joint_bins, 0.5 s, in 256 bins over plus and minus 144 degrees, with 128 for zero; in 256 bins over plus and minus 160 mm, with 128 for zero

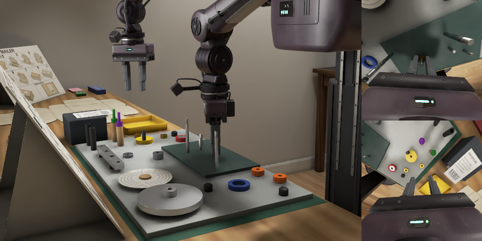R joints 119 49 -127 103 -71 15 95, 485 -271 163, 0 1 -100, 71 -70 0, 34. L joints 94 18 -115 105 -66 -2 151, 397 42 48, 0 0 -100, -42 -91 0, 19. Torso joints 697. Base. Camera 862 902 342, -39 -89 -23, -91 41 -3

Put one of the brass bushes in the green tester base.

128 128 128 128 128 128 128 80 127 128 128 127 128 127 128 78 128 128 128 128
